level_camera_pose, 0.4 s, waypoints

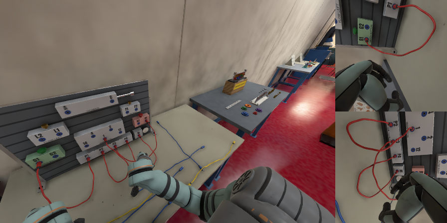R -62 514 312, 43 82 37, -65 0 76, 13, tips 14 22 90, 14 57 92, 5 36 62. L -381 512 64, -41 82 -40, 69 0 -73, 13, tips 14 -22 91, 14 -57 92, 5 -37 62. Base. Head -38 31. Camera 637, 3 57 82, 100 -5 0
R485629328543582537435500576013t500500500i500500500m500500500 L405628266459582460569500427013t500500500i500500500m500500500 B500500500 E500500

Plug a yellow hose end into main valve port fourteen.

R496640319544582536436500577013 L405640249462582458574500432013t501500500i500501500m500501499
